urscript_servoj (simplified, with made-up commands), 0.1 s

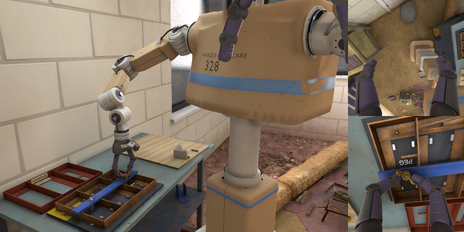R joints 44 62 -83 105 -61 -27 112, 248 -386 913, -1 0 -100, 98 20 -1, 23, tips 0 -19 146, 0 20 146. L joints 145 16 -146 69 -85 59 -151, 425 329 1388, 0 0 -100, 0 -100 0, 126, tips 0 75 146, 0 -74 147. Torso joints 712. Base. Camera 703 485 1391, -61 -75 -25, -77 64 -1
right: servoj([0.7687, 1.0860, -1.4434, 1.8256, -1.0589, -0.4706, 1.9537])
right: rq_move(209)
right: set_thumb([0.000, -0.019, 0.146])
right: set_index([0.000, 0.020, 0.146])
left: servoj([2.5300, 0.2765, -2.5449, 1.2045, -1.4775, 1.0326, -2.6420])
left: rq_move(0)
left: set_thumb([0.000, 0.075, 0.146])
left: set_index([0.000, -0.074, 0.147])
set_torso([0.712])
set_base([0.000, 0.000, 0.0000])

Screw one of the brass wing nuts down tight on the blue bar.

right: servoj([0.7582, 1.0850, -1.4290, 1.8207, -1.0614, -0.4693, 2.0429])
right: set_thumb([0.000, -0.020, 0.146])
right: set_index([0.000, 0.020, 0.147])
left: servoj([2.5291, 0.2759, -2.5458, 1.2032, -1.4771, 1.0332, -2.6426])
set_base([0.000, 0.000, 0.0005])
